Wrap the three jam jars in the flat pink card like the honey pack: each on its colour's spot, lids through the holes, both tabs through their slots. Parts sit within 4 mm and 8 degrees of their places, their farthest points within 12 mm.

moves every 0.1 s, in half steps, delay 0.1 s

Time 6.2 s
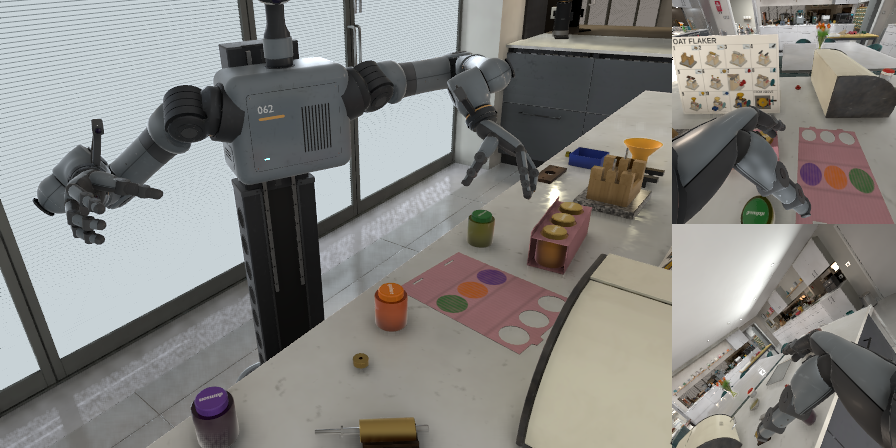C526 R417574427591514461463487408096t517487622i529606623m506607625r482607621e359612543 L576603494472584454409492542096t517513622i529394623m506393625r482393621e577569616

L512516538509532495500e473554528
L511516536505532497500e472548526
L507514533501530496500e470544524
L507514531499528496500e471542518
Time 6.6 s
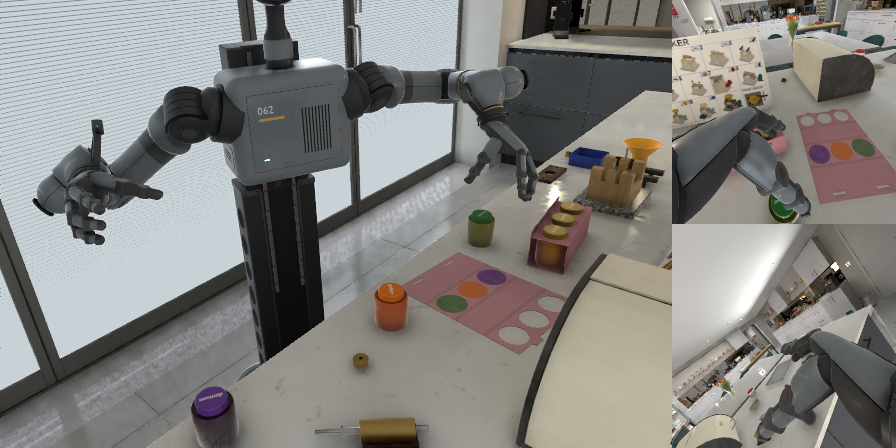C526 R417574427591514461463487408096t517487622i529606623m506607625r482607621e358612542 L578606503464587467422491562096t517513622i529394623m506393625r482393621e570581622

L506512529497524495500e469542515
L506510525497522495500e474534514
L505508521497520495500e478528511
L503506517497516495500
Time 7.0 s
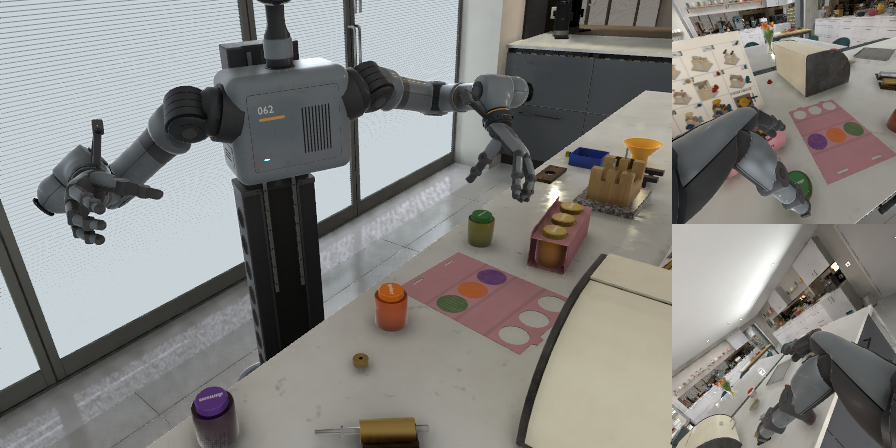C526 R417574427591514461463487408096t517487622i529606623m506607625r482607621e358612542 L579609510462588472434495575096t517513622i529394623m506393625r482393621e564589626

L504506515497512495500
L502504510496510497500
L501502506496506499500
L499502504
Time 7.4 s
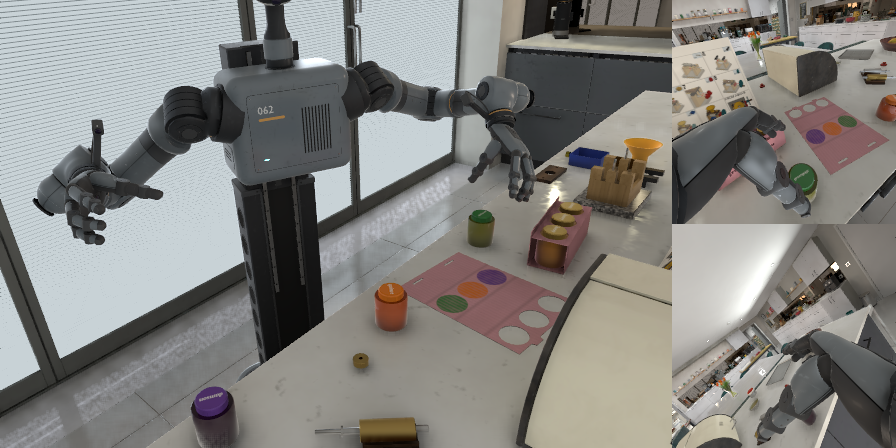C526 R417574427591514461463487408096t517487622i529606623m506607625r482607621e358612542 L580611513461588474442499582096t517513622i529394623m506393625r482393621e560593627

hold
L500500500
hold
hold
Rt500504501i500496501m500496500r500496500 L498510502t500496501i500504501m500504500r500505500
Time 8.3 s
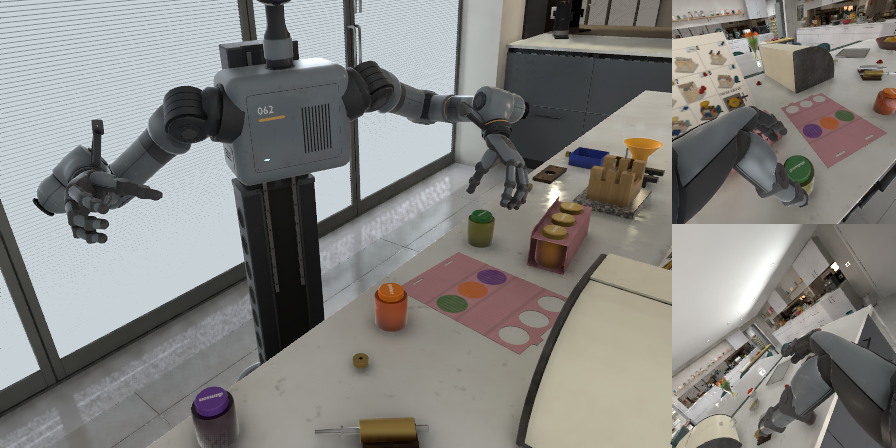C526 R417574427591514461463487408093t517491623i528600625m506602625r483601621e358612542 L577618514461588473443500582081t517503624i528406625m506404625r483405621e557596629

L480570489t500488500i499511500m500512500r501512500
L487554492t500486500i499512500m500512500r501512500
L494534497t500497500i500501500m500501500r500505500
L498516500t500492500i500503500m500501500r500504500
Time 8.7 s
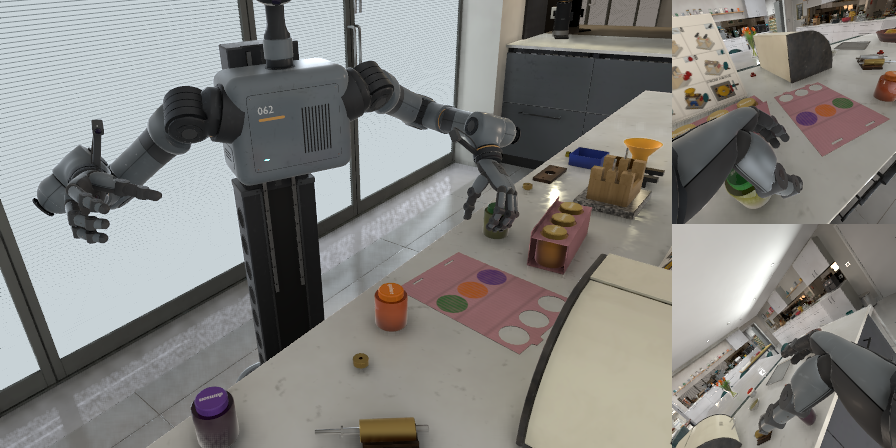C526 R417574427591514461463487408090t517493624i528600625m506601625r483600621e358612542 L574631512461588473443500582051t517487624i527420625m506419625r484420621e554599630

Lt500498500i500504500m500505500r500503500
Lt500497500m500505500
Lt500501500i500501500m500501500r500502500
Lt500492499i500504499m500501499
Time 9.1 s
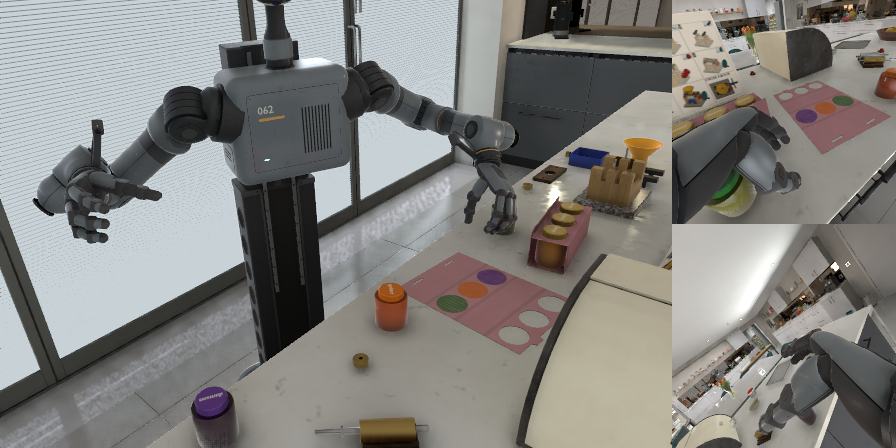C526 R417574427591514461463487408090t517493624i528600625m506600625r483600621e358612542 L573632512461588473443500582045t517484624i526423625m506422625r485423621e553599630

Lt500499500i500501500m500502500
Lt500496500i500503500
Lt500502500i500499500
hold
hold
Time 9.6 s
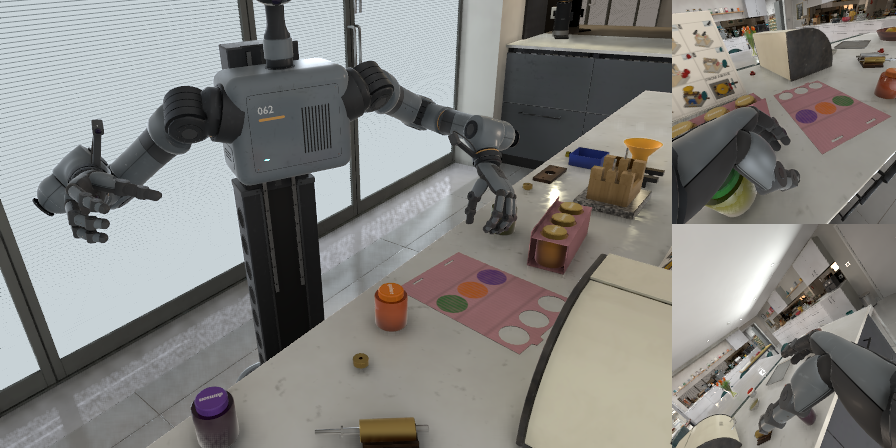C526 R417574427591514461463487408090t517493624i528600625m506600625r483600621e358612542 L573632512461588473443500582040t517481623i526425625m506424625r485424621e554599630

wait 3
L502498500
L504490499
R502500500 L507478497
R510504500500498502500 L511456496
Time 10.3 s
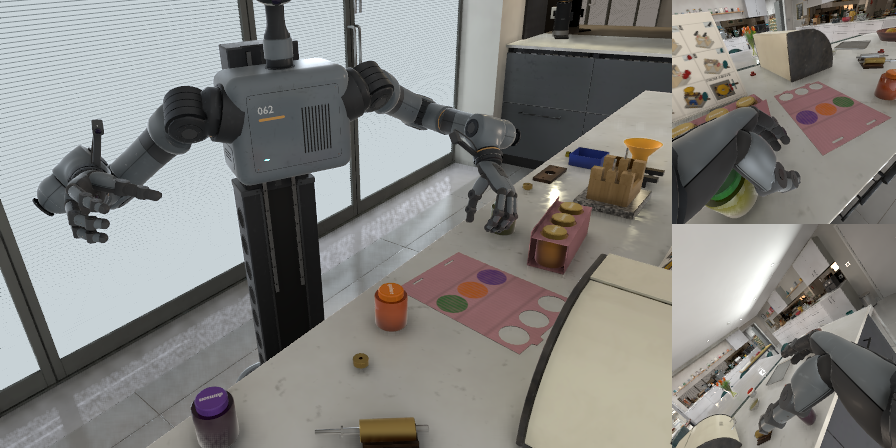C526 R417574427591514461463487408090t517493624i528600625m506600625r483600621e358612542 L574631512461588473443500582042t517483623i526424624m506424625r485424621e554599629

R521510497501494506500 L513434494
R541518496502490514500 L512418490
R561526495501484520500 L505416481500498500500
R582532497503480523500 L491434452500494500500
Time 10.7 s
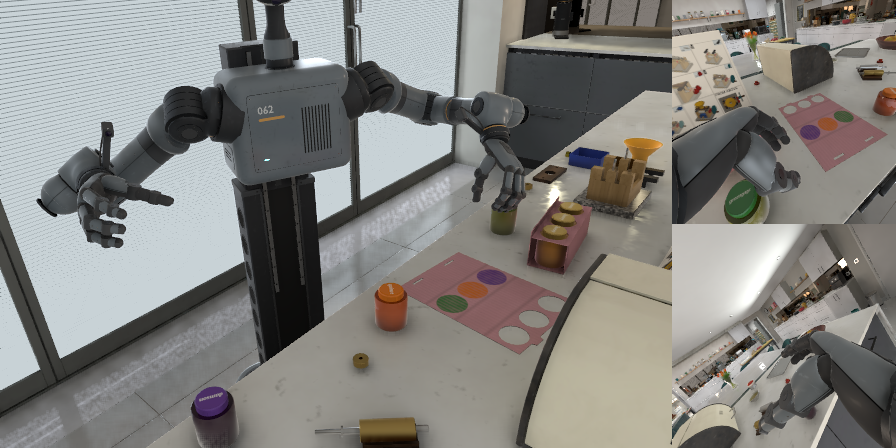C526 R424577427592521467469485406090t517493624i528600625m506600625r483600621e357611540 L577616510461588473443500582042t517483623i526424624m506424625r485424621e559596627

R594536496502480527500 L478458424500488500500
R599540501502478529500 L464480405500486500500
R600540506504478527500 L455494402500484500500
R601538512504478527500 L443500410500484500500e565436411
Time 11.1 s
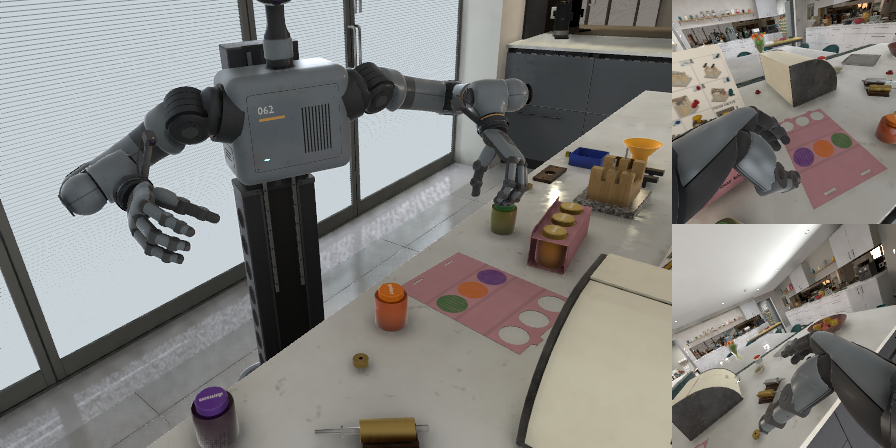C526 R445586428590539482488482402090t517493624i528600625m506600625r483600621e352605526 L571608493464588470436500577042t517483623i526424624m506424625r485424621e573587616

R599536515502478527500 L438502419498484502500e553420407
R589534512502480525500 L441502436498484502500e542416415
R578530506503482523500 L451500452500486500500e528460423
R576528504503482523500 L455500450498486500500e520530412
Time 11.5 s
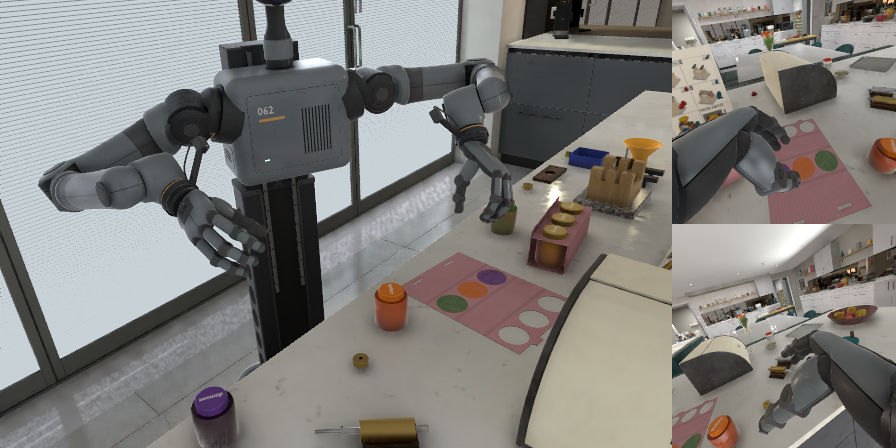C526 R465595431583556496507483402090t517493624i528600625m506600625r483600621e351597507 L560608477468588466427500568042t517483623i526424624m506424625r485424621e586570597

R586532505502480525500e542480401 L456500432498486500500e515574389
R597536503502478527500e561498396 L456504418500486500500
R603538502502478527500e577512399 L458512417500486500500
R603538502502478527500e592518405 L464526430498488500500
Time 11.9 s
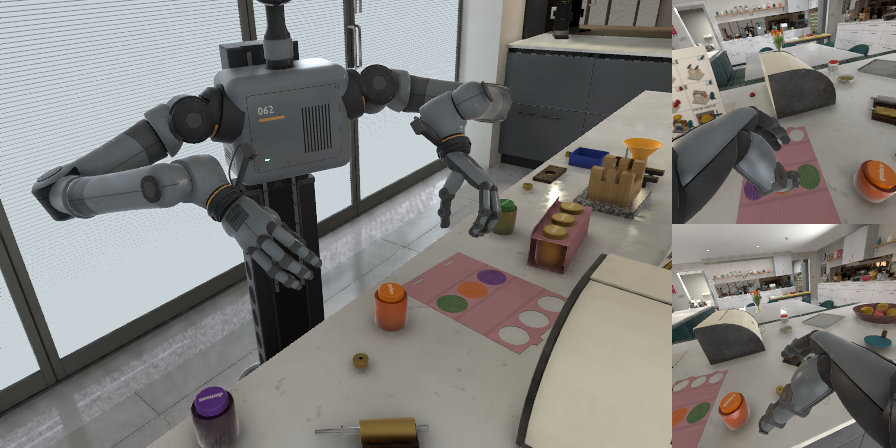C526 R484603433571570509525487404090t517493624i528600625m506600625r483600621e360592486 L551609462472588463420500560042t517483623i526424624m506424625r485424621e589581574

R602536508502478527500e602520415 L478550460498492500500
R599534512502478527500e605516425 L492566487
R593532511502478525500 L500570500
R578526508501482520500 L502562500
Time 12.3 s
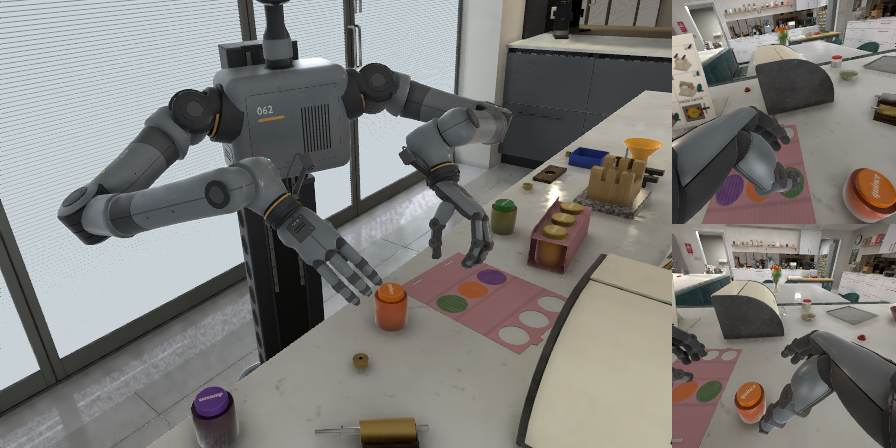C526 R504611434553582520542496409090t517493624i528600625m506600625r483600621e381596468 L547620454474588461417500556042t517483623i526424624m506424625r485424621e587590561

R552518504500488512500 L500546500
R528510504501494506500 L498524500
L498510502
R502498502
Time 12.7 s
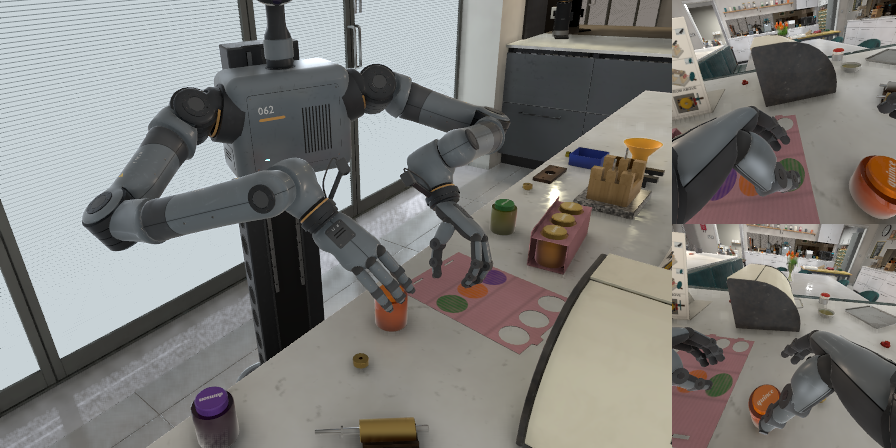C526 R514615435543587525549500413090t517493624i528600625m506600625r483600621e395596461 L547629454474588461417500556042t517483623i526424624m506424625r485424621e586593563

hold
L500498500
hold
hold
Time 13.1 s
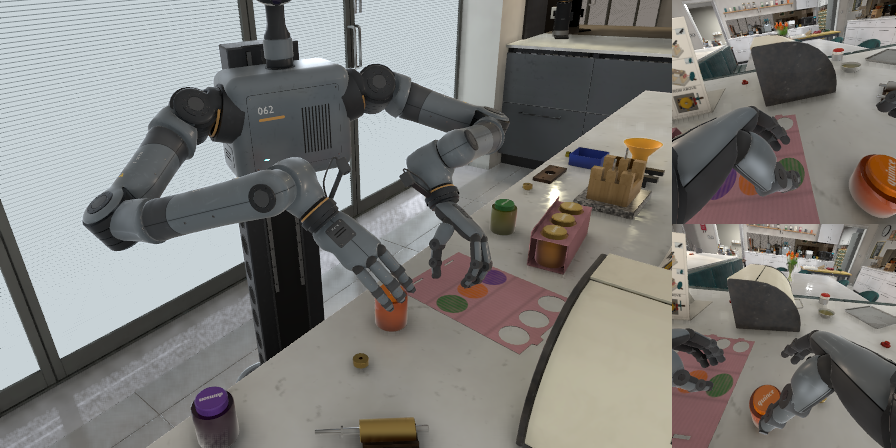C526 R514615435544587525549500413090t517493624i528600625m506600625r483600621e396596461 L547629454474588461417500556042t517483623i526424624m506424625r485424621e586593563

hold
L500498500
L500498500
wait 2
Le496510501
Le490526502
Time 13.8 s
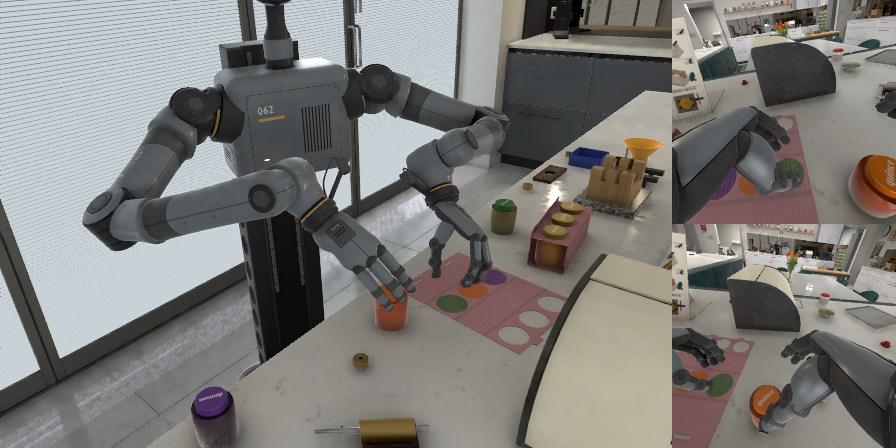C526 R514615435544586525549500413090t517493624i528600625m506600625r483600621e395596461 L547629454474588461417500556042t517483623i526424624m506424625r485424621e586593563

Le485536504
L502498502t500505500i500495500m500495500r500495500e487532508
L507492509t500510500i501490500m500490500r499490500e496512514
L513482522t500515500i501485500m500485500r499485500
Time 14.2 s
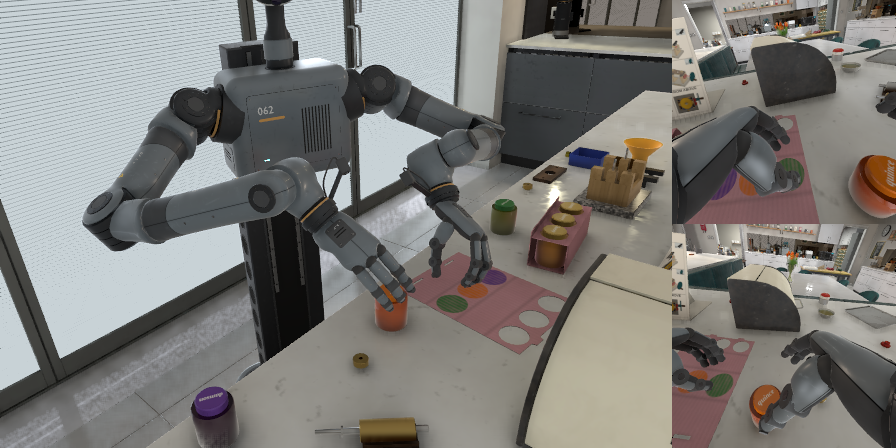C526 R514615435544586525549500413090t517493624i528600625m506600625r483600621e396596461 L547629454474588461418500557044t517484623i526423624m506423625r485423621e583599564

L522468538500502500500t500517500i502484500m500483500r499484500
L533458550500504500500t500515500i501486500m500486500r499487500
L539452559500504500500t500509500r499492500
L548450558500504500500
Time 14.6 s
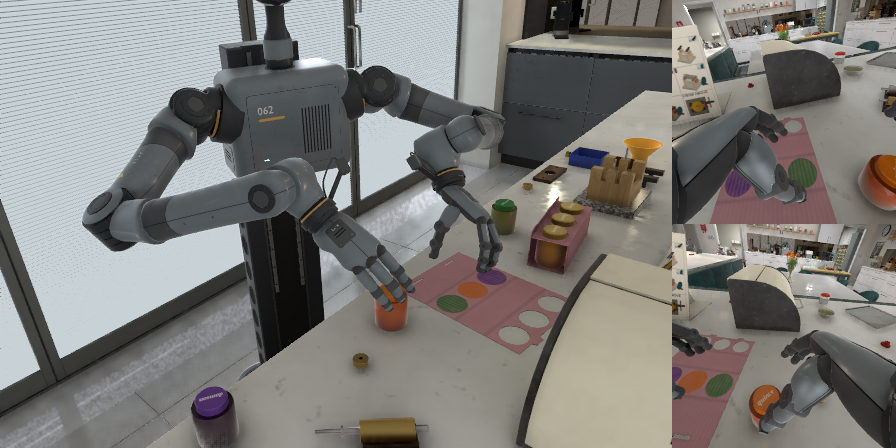C526 R514615435544586525549500413090t517493624i528600625m506600625r483600621e395596461 L552622461473588461418500558083t517503624i528403625m506403625r483404621e586594573

L559456550502506500500e506436580
L568464545502506500500e496438578
L573472550500506500500e485438583
L572478558500506500500e476472591
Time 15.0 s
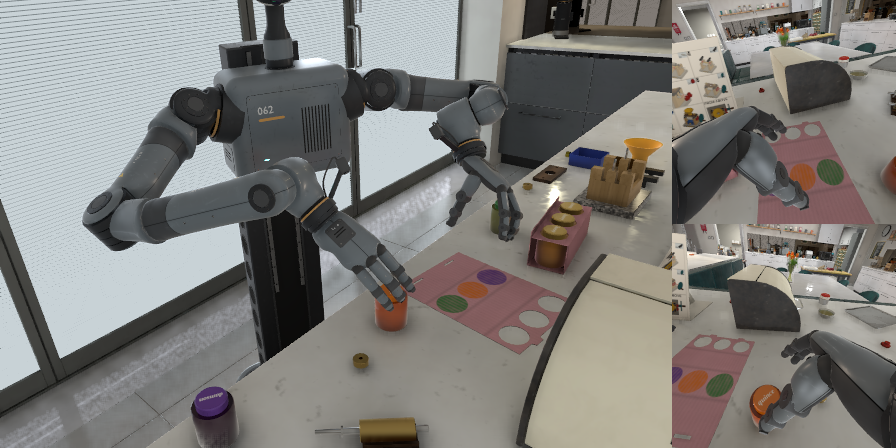C526 R514615435544586525549500413090t517493624i528600625m506600625r483600621e396596461 L564613473472588463420500560090t517507624i528400625m506400625r483400621e587580590

L572486570500504500500e460534587
L572492580500504500500e450558589
L569498590e440556584
L562502595502504500500
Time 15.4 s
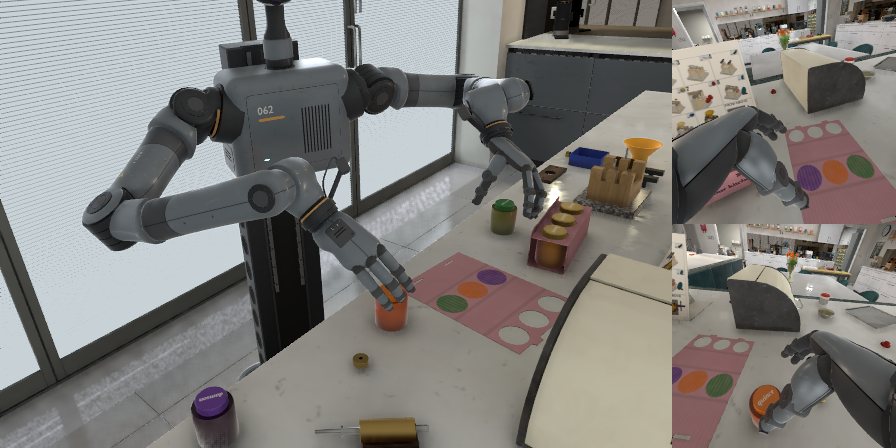C526 R514615435544586525549500413090t517493624i528600625m506600625r483600621e395596461 L579609488470588463423500564090t517507624i528400625m506400625r483400621e579582610

L551506599502504498500
L541512600500504498500
L529516600500504500500
L520520594502504500500
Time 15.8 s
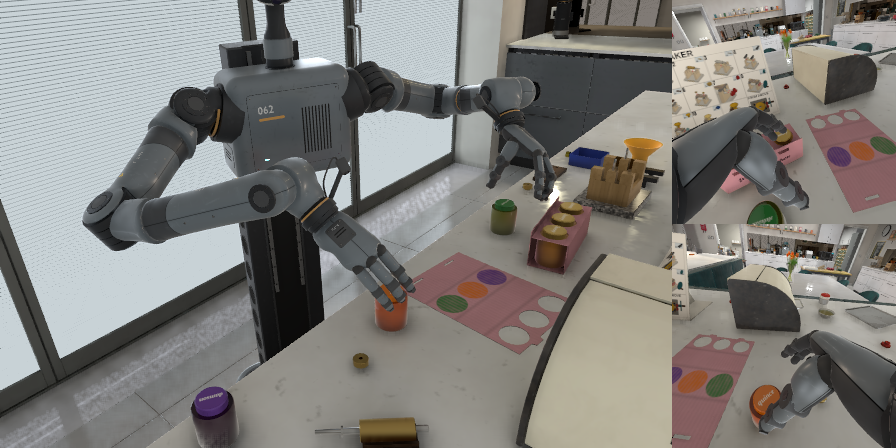C526 R514615435544586525549500413090t517493624i528600625m506600625r483600621e395596461 L590610509469588464425501566090t517507624i528400625m506400625r483400621e563592625

L512522581502504500500
L506520564502504500500
L505514543
L505510523
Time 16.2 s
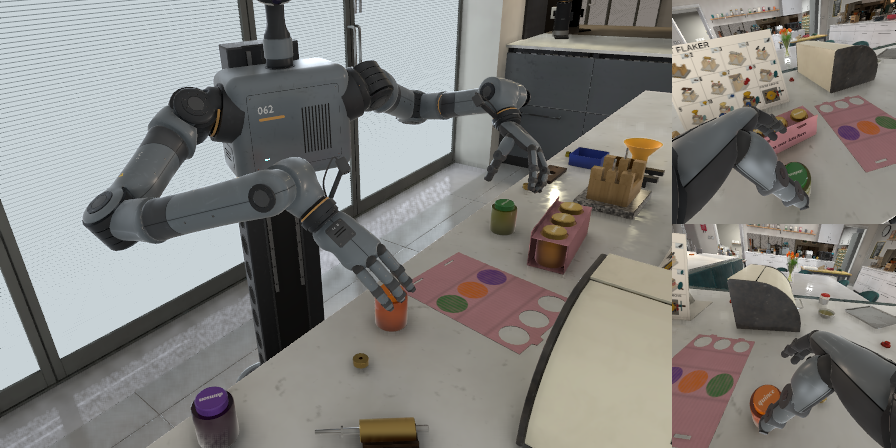C526 R514615436544586525549500413090t517493624i528600625m506600625r483600621e396596461 L593614527468588465427501568090t517507624i528400625m506400625r483400621e548597634

L503506509
hold
hold
hold
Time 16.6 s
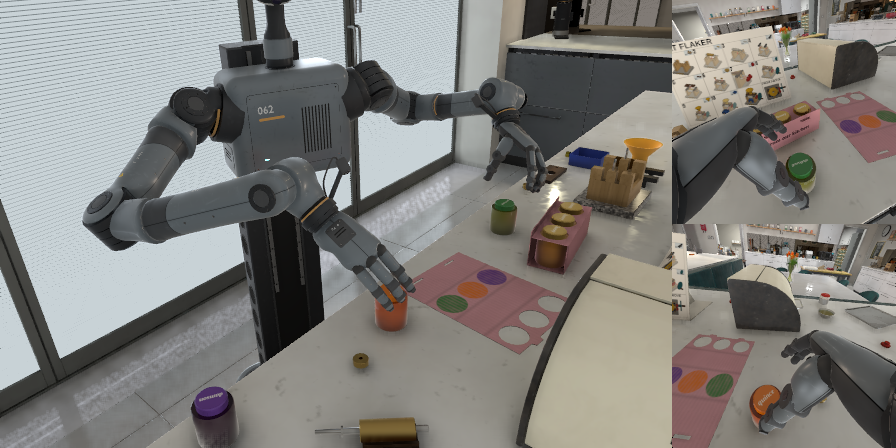C526 R514615435544586525549500413090t517493624i528600625m506600625r483600621e396596461 L594615530468588466427500569090t517507624i528400625m506400625r483400621e546597635

hold
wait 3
L496508497t500495500i500505500m500504500r500503500
L493518493t500490500i499510500m500510500r501509500
L488536486t500489500i499512500m500511500r501511500
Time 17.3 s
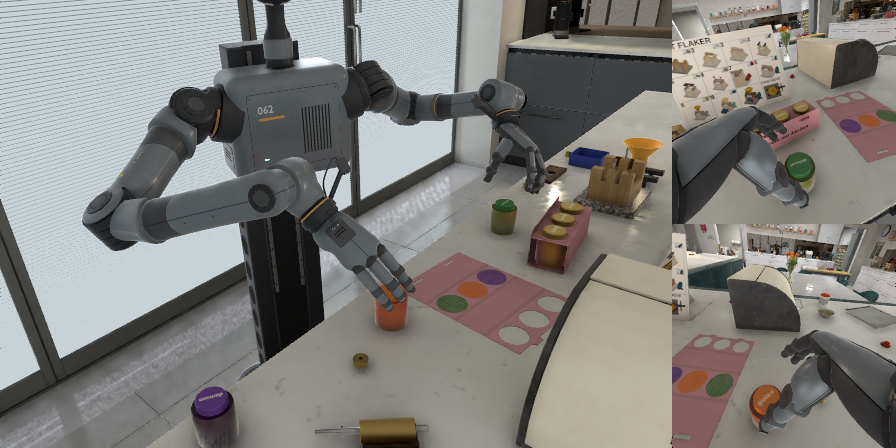C526 R514615435544586525549500413090t517493624i528600625m506600625r483600621e395596461 L593616530468588466427500569084t517503624i528404625m506402625r483402621e546597635

L485550481t500490500i499511500m500512500r501511500
L487556482t500489500i499512500m500512500r501511500
L490556486t500489500i499511500m500512500r501511500
L493544493t500491500i500505500m500505500r500505500
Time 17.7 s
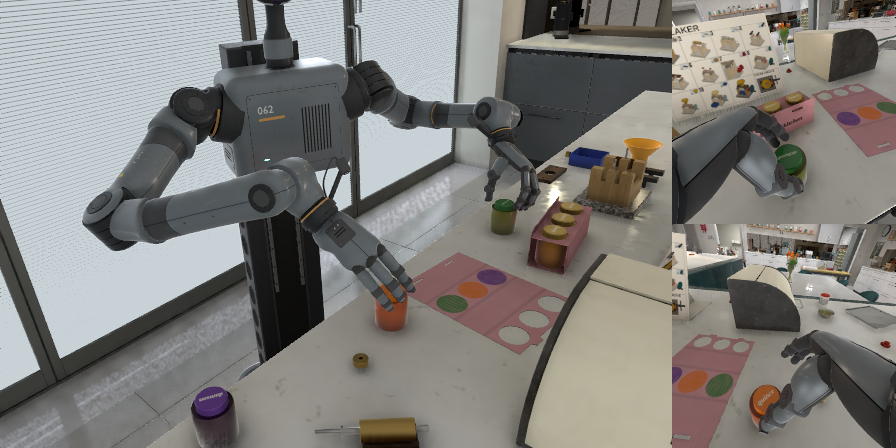C526 R514615435544586525549500413090t517493624i528600625m506600625r483600621e395596461 L590627526468588466427500569055t517489624i527419625m506417625r484417621e544600635

L496530497t500502500i500501500m500500499r500505499
L498518502t500494499i500505499m500501499r500505499
Lt500486498i499509499m500504499
Lt501480497i499512498m500506499r500502500
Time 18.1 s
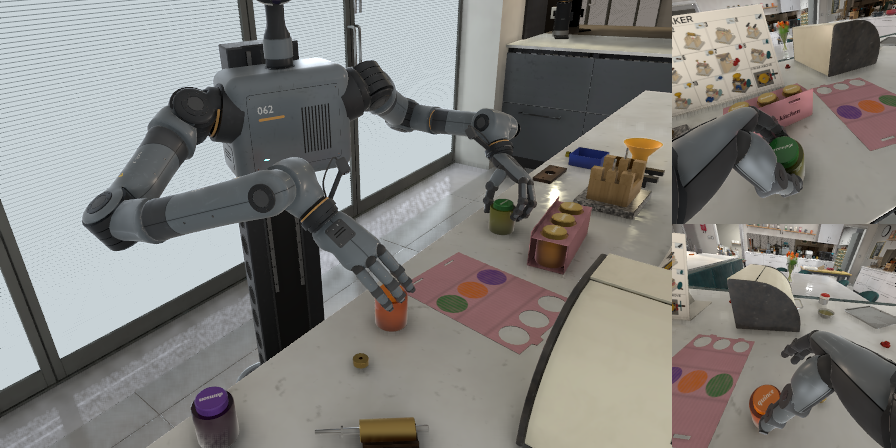C526 R514615435544586525549500413090t517493624i528600625m506600625r483600621e395596461 L589632525468588466427500569052t517488624i526421625m506419624r485424621e543602634

Li499511499
Lt501480497i499513498m500508499r500502500
hold
hold
Lt502480497
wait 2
L502490500
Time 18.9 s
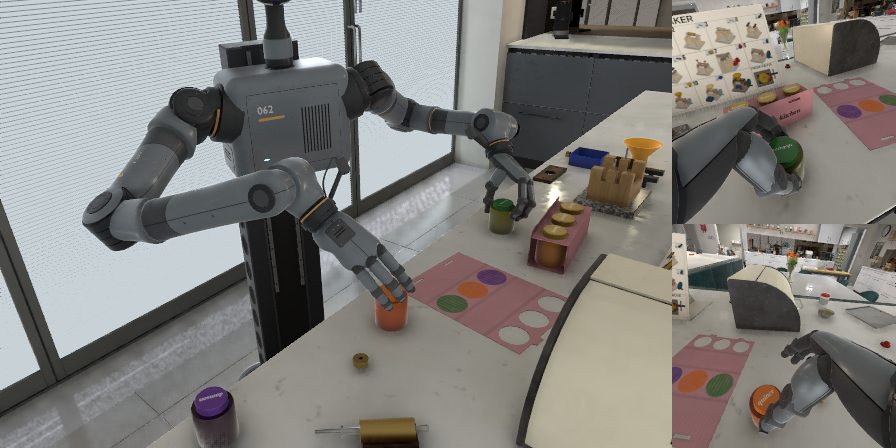C526 R514615435544586525549500413090t517493624i528600625m506600625r483600621e396596461 L589632525468589466427500569050t517487623i526422624m506420624r485427621e543602634

L502478498
L507454497
L510430498
L511414496
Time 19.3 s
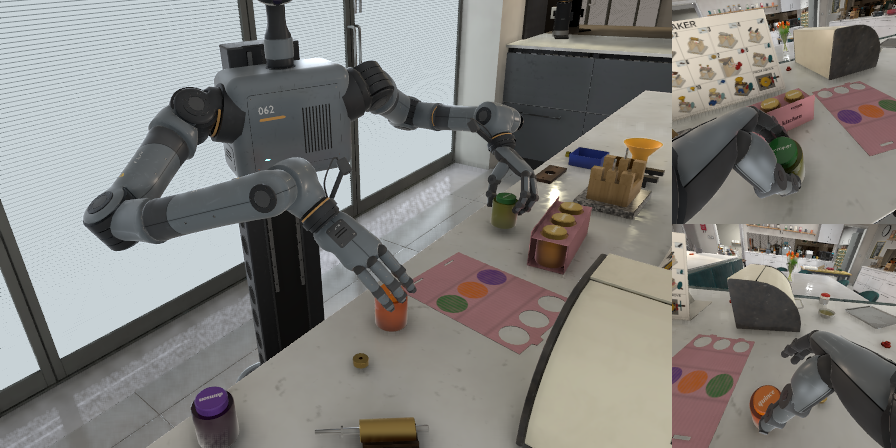C526 R514615435544587525549500413090t517493624i528600625m506600625r483600621e396596461 L591626525468588466427500568050t516487623i526422624m506419625r485427621e545600634

L506408487
L498424459
L491448430500498500500
L480474410500494502500
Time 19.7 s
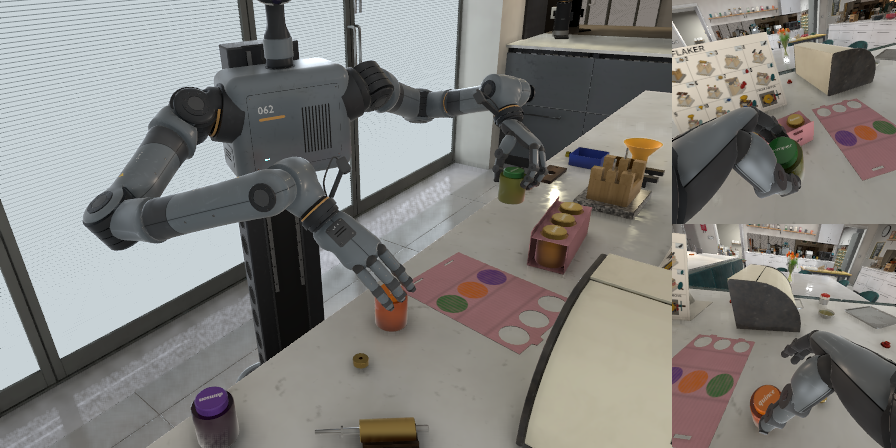C526 R514615436544587525549500413090t517493624i528600625m506600625r483600621e396596461 L592610519468588466427500568050t516487623i526422624m506419625r485427621e554595631

L469490402t504480497
L457496398498494500500
L447496399498494500500
L438496405498494500500e565444421
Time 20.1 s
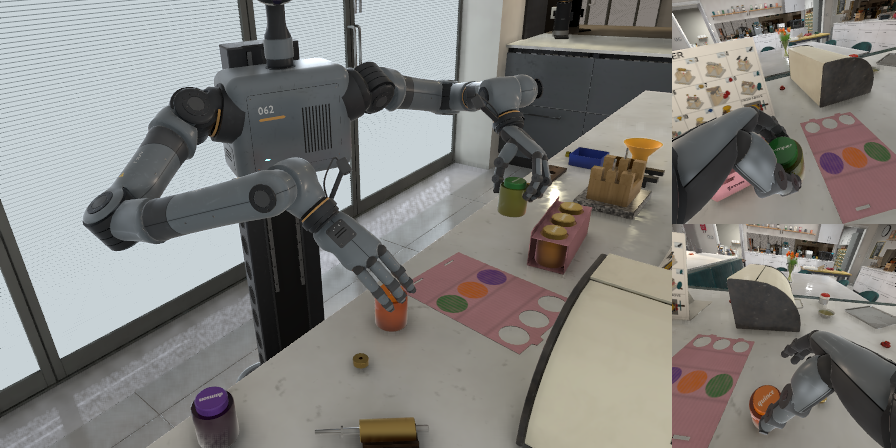C526 R514615435544587525549500413090t517493624i528600625m506600625r483600621e395596461 L585608497469588465424499565050t516487624i526422624m506419625r485427621e571587619

L431498412498494500500e556440412
L429496422498496500500e546440410
L431496435498496500500e536470414
L430496444500494500500e528512411
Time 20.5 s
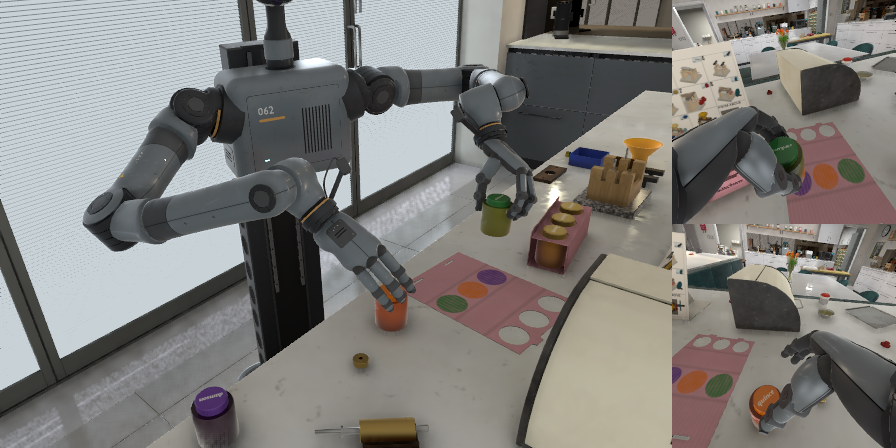C526 R514615435544587525549500413090t517493624i528600625m506600625r483600621e396596461 L571608479471588464422500562050t517487624i526422624m506419625r485427621e584574601

L425494448498494500500e519544404
L425494446498494500500
L430494442498496500500
L439500440500496500500
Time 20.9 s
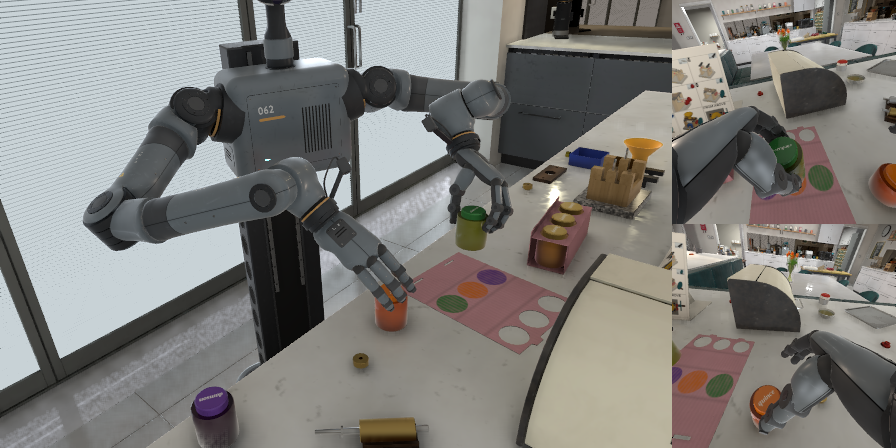C526 R514615435544587525549500413090t517493624i528600625m506600625r483600621e396596461 L556608466472588462419500558050t517487624i526422624m506420625r485427621e589581581

L449512437500496500500
L465534452
L484554475498498500500e487536480
L497564493e489534504
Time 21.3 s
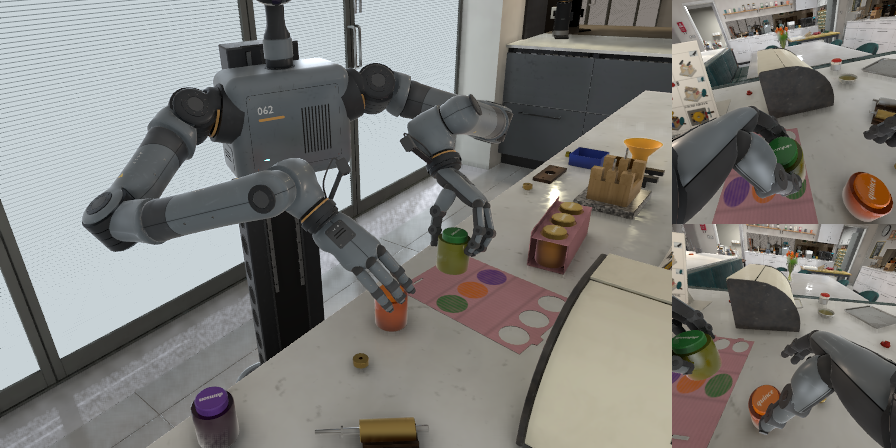C526 R514615435544586525549500413090t517493624i528600625m506600625r483600621e395596461 L547615454474589462418500557050t517487624i526422624m506420625r485427621e587589562

L502564502
L499550504
L498532502
L500514502
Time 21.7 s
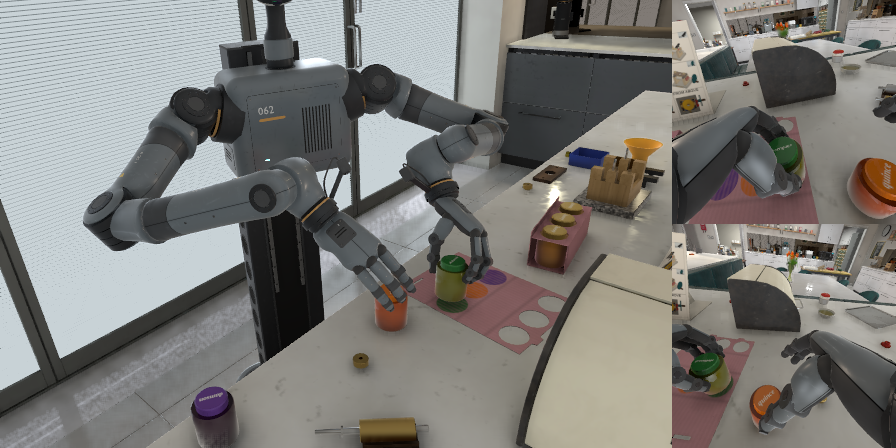C526 R514615435544587525549500413090t517493624i528600625m506600625r483600621e396596461 L547628454474588461417500556050t517487624i526422624m506420625r485427621e585595563

L500502502
hold
Lt504480497
hold
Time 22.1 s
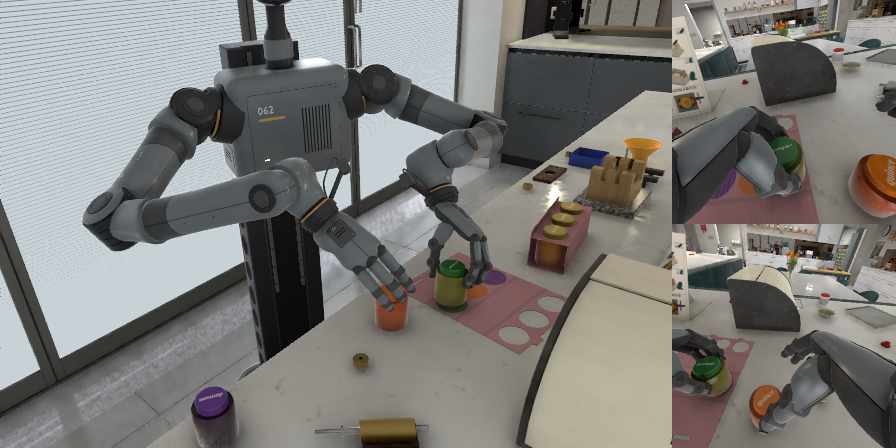C526 R514615435544586525549500413090t517493624i528600625m506600625r483600621e396596461 L547629454474588461417500556050t517487624i526422624m506420625r485427621e585596564

hold
L500494502
L500492502
hold
hold
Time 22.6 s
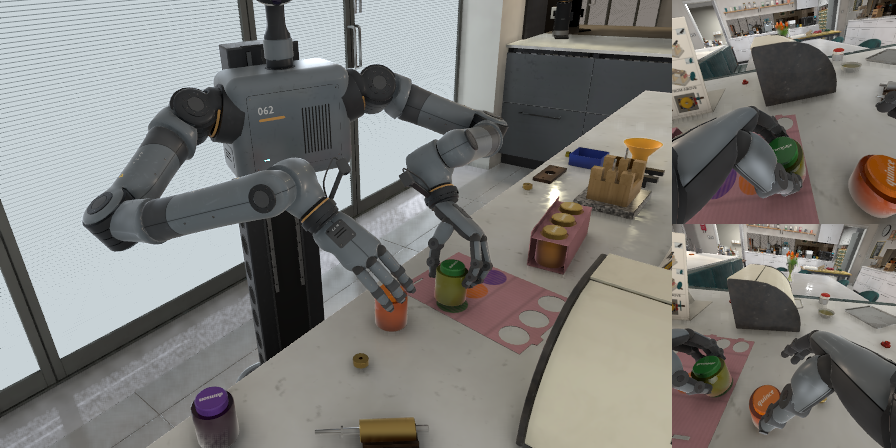C526 R514615435544586525549500413090t517493624i528600625m506600625r483600621e396596461 L547629454474588461417500556050t518487624i526422624m506420625r485427621e585596563

hold
L502504498
L505510497
L504514499
L502510500
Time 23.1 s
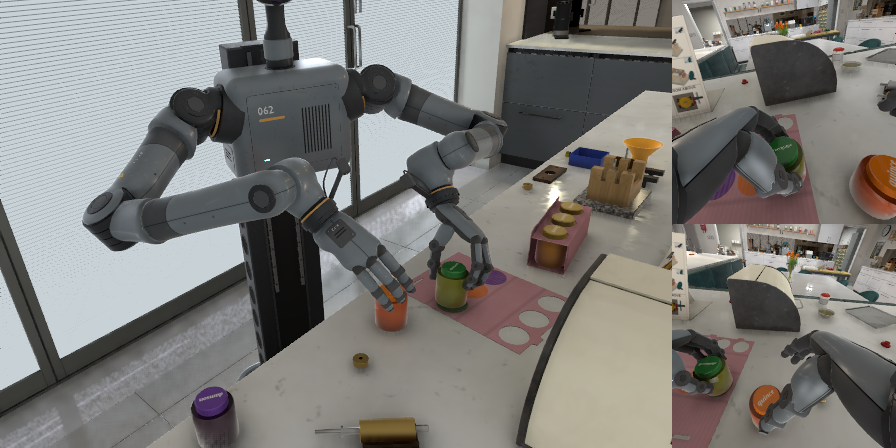C526 R514615435544586525549500413090t517493624i528600625m506600625r483600621e396596461 L547630453474588461417500556050t518487624i526422624m506420625r485427621e585596563

L498504500
L498500502
hold
hold
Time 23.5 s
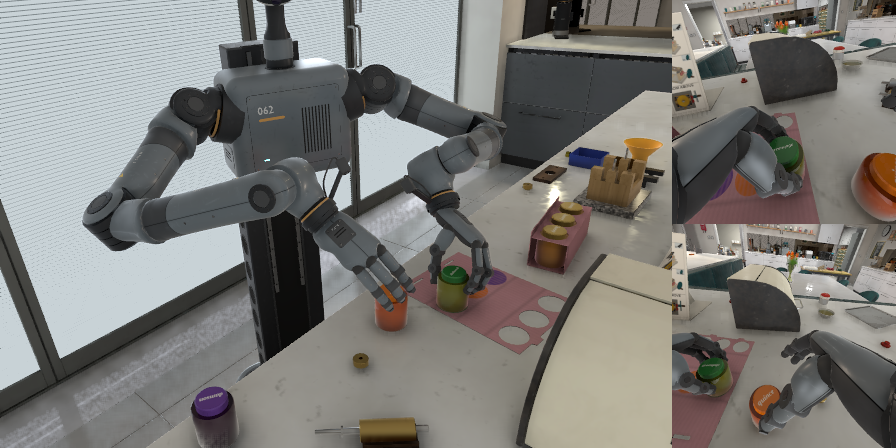C526 R514615435544586525549500413090t517493624i528600625m506600625r483600621e396596461 L548632453474588461417501556050t518487624i526421624m506420625r485427621e584597563

R501508504t500504500i500495500m500494500r500495500 L500502502t501490499i499506499m500504499
R505518507t500510500i499490500m500489500r501489500 Lt499500500i500501500m500501500
R512534512t500511500i499489500m500488500r501488500 Lt500501500i500499500m500499500r500499500
R518548515t500509499i499490499m500488500r501488500 Lt500501500i500498500m500498500r500498500
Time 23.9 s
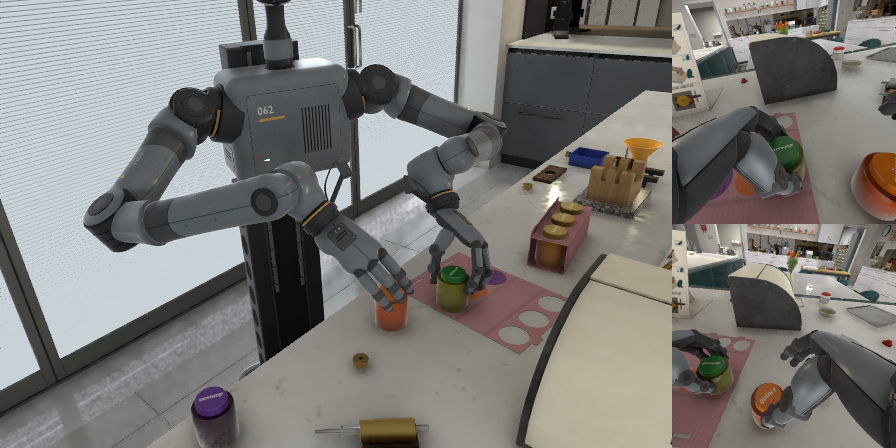C526 R515618436544586525549500413075t517501624i528592625m506592625r483592621e396597461 L548632453474588461417501556052t517489624i527420624m506419624r485427621e584597564

R516556513t500510500i499490500m500488500r501488500 Lt500502500i500498500m500498500r500497500
R513556508t500511500i499489500m500489500r501489500 L500498500t500502500i500498500m500497500r500496500
R505544505t499500500i500495500m500495500r500495500 L500490500t500508500i501492500m500492500r499487500
R502542502i500499500m500499500r500497500e502520510 L500478500t500512500i501487500m500487500r498483501
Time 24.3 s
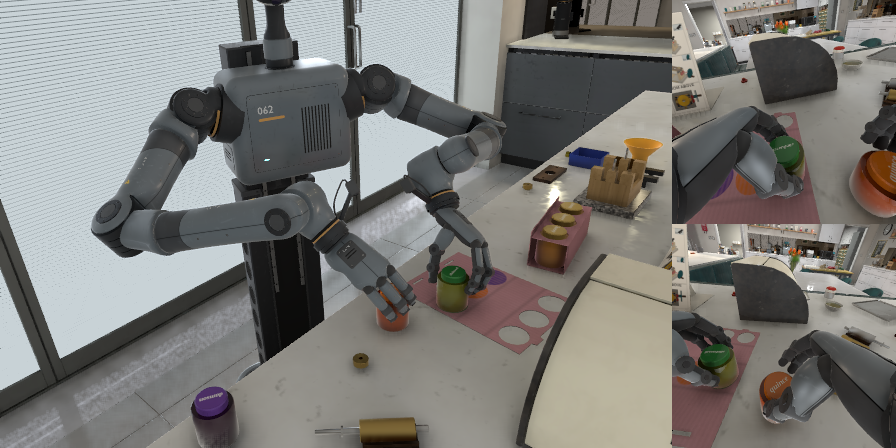C526 R518627439545586525549500413051t521510624i526579625m506578625r485578621e397601463 L547632453474588461417500556058t518491624i527418625m506416624r485423621e584597564

R502538498t496504500i500499500m500499500r500496500 L503458496t499514500i501487500m500485500r498483500
R505508497t501509500i500496500 L505436497i501490500m500490500r499487500
Rt500511499i500496499m500498499 L511418510e510470500
R498498502t500511499i500494499m500496499r500498500 L518414525m500499500e514466516
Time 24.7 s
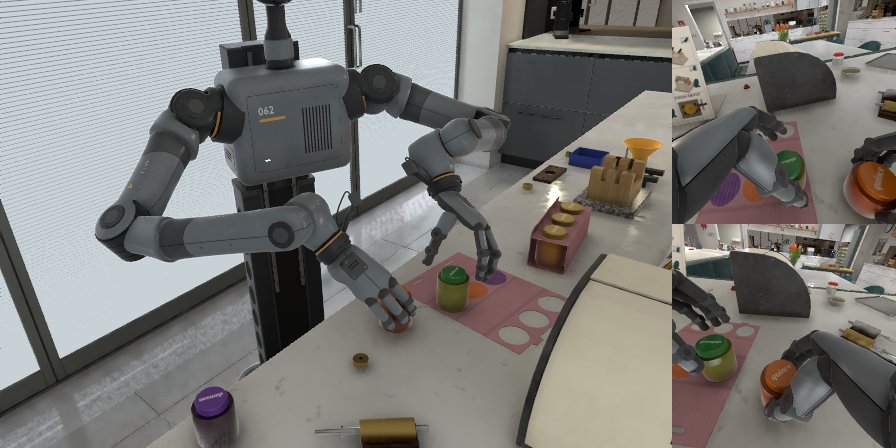C526 R519632439544586525549501413052t518509624i526578625m506578625r485574621e398603464 L548621453474588461417500556089t517506624i528402625m506400625r483402621e586593562

Rt499511499i499492499m500495499r500498500 L542440543i500499500
Rt500512499i499491499m500494499 L562470558500502502500
Rt500513499m500493499 L563486561
Rt501514499i499491499 L552490553
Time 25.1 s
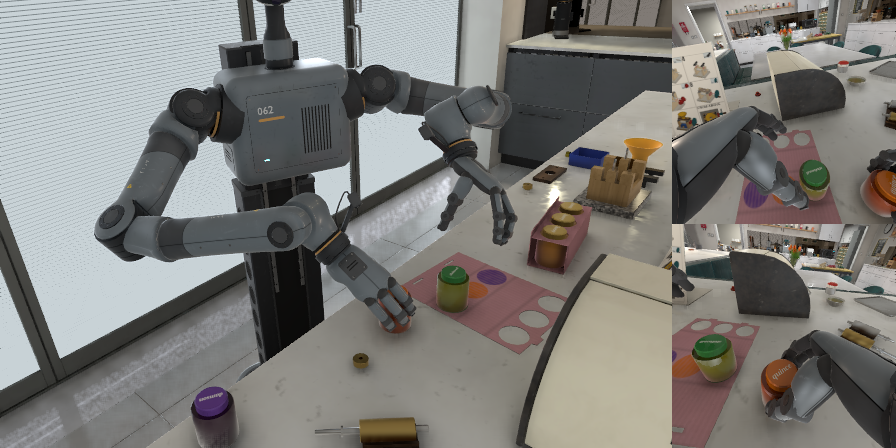C526 R518632439544586525549500413051t517510623i526578625m506578625r485572621e398603464 L558610463473588461417500556090t517507624i528400625m506400625r483401621e589584573

Rt501515499i499490499 L535492536
Rt501516499 L523496522500502500500
Rt502518498i499489498m500493498 L513498510
L505500505
